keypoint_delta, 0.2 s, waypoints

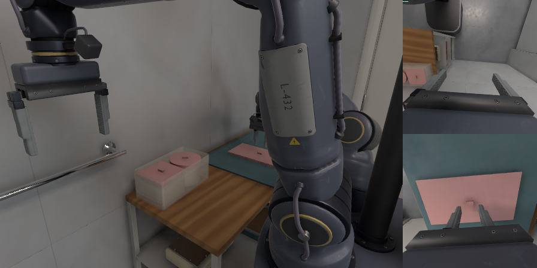R 291 456 1129, 0 100 -1, -78 0 62, 40. L -220 147 395, 0 100 0, -63 0 -78, 110. Base. Camera 534, 0 34 94, 100 0 0

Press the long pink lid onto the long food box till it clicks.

R502511500500500501501500502 L500500500 B500500500
